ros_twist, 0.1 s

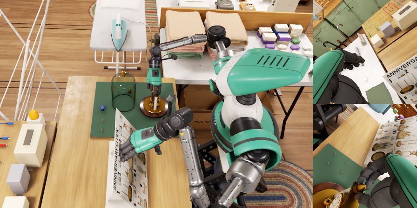R 341 -345 186, 1 0 -100, -2 100 0, 11, tips 12 32 124, 24 60 125, 6 56 124, -10 40 59, -21 40 54. L 437 240 491, 0 0 -100, -100 0 0, 96, tips 15 12 123, 21 -106 124, 4 -106 125, -13 -107 122, -28 -104 102. Base. Camera 473 801 1336, -8 -67 -73, -100 4 7

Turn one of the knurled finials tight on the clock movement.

right_twist: {linear: {x: 0.000, y: 0.006, z: 0.001}, angular: {x: -0.04, y: -0.06, z: -2.12}}
right_gripper: {position: 0.000}
right_thumb: {thumb_x: 0.000, thumb_y: 0.000, thumb_z: 0.000}
right_index: {index_x: 0.000, index_y: 0.000, index_z: 0.000}
right_middle: {middle_x: 0.000, middle_y: 0.000, middle_z: 0.000}
right_ring: {ring_x: 0.000, ring_y: 0.000, ring_z: 0.000}
right_little: {little_x: -0.003, little_y: 0.011, little_z: -0.021}
left_twist: {linear: {x: 0.000, y: 0.000, z: 0.000}, angular: {x: 0.00, y: 0.00, z: 0.00}}
left_gripper: {position: 0.096}
left_thumb: {thumb_x: 0.000, thumb_y: 0.000, thumb_z: 0.000}
left_index: {index_x: 0.000, index_y: 0.000, index_z: 0.000}
left_middle: {middle_x: 0.000, middle_y: 0.000, middle_z: 0.000}
left_ring: {ring_x: 0.000, ring_y: 0.000, ring_z: 0.000}
left_little: {little_x: 0.000, little_y: 0.000, little_z: 0.000}
cmd_vel: {linear: {x: 0.000, y: 0.000}, angular: {z: 0.00}}
